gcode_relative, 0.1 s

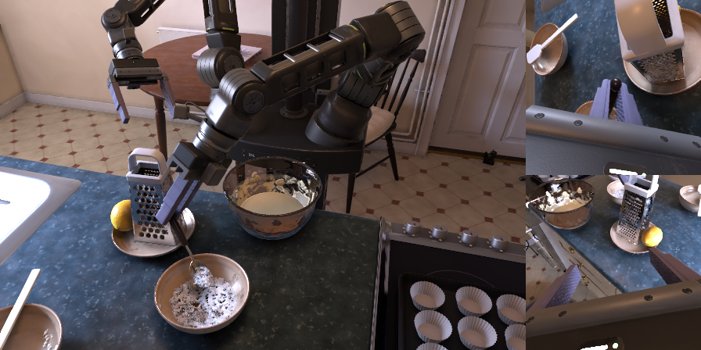R 361 -266 1074, 60 55 -58, 76 -61 21, 110. L 636 -96 1033, 40 -45 -80, -80 25 -54, 13. Camera 1160 229 1551, -78 -22 -59, -27 96 0

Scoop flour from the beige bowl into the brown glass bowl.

T2 G91 G1 X0.4 Y-2.6 Z-5.1 A-1.9 B1.0 C1.1 S0.5
